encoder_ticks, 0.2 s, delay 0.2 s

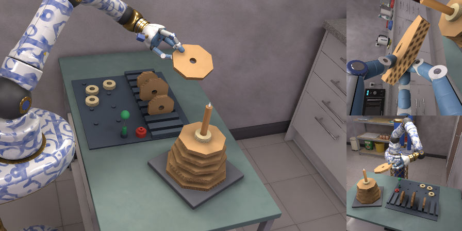R joints -42 45 -6 83 -74 83 -40, 619 131 366, 53 -82 -22, 6 30 -95, 8, tips 0 -20 146, 4 5 145, -8 5 144. Torso joints 580. Base. Camera 43 -947 1091, 37 68 -63, 91 -39 11
1568,2562,1980,2992,1211,2996,1589,8,0,-20,146,4,5,145,-8,5,144,580,0,0,2048

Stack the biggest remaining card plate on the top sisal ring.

1602,2561,1898,3130,1101,2982,1610,0,0,-2,138,-8,-11,134,1,-5,137,580,0,0,2048
